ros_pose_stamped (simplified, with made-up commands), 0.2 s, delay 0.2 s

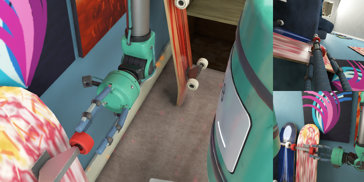R 411 -148 586, 24 97 0, -76 19 63, 66. Camera 225 273 1154, 12 -72 -68, -99 -17 0
pose: {position: {x: 0.4112, y: -0.1484, z: 0.5864}, orientation: {x: -0.226, y: 0.670, z: 0.596, w: 0.381}}
gripper: {position: 0.0656}

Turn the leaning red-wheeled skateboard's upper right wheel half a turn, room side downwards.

pose: {position: {x: 0.4162, y: -0.1311, z: 0.5869}, orientation: {x: -0.226, y: 0.670, z: 0.595, w: 0.381}}
